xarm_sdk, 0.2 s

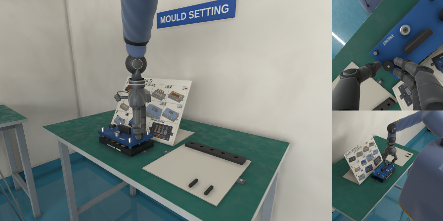R 659 -193 861, 0 1 -100, 49 87 0, 30, tips 0 -27 177, 15 25 178, -15 26 178. Base. Camera 378 -854 1136, 51 82 -26, 85 -53 -1
arm.set_servo_cartesian([659.1, -193.4, 860.6, 179.7, -0.2, 150.9])
arm.set_gripper_position(167)
arm.move_thumb(0.0, -27.0, 176.7)
arm.move_index(15.2, 25.1, 178.3)
arm.move_middle(-15.2, 25.8, 178.4)
base.move(0.0, 0.0, 0.0)

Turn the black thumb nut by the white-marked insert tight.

arm.set_servo_cartesian([660.0, -193.3, 860.2, 179.7, -0.3, 174.4])
arm.set_gripper_position(170)
arm.move_thumb(0.0, -26.8, 176.6)
arm.move_index(15.2, 26.4, 178.3)
arm.move_middle(-15.2, 26.6, 178.4)
